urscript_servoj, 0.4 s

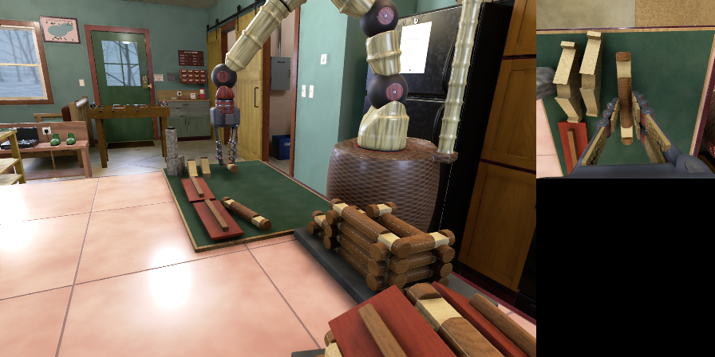R joints 42 13 35 92 0 39 -114, 437 -366 59, 0 0 -100, -95 31 0, 24. Torso joints 293. Camera 1075 524 331, -66 -69 -30, -73 68 1
servoj([0.7326, 0.2345, 0.6131, 1.6093, -0.0010, 0.6751, -1.9844])
rq_move(209)
set_torso([0.293])

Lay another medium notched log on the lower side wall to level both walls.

servoj([0.5726, 0.1060, 0.6208, 1.7277, 0.0084, 0.6867, -1.8229])
rq_move(255)
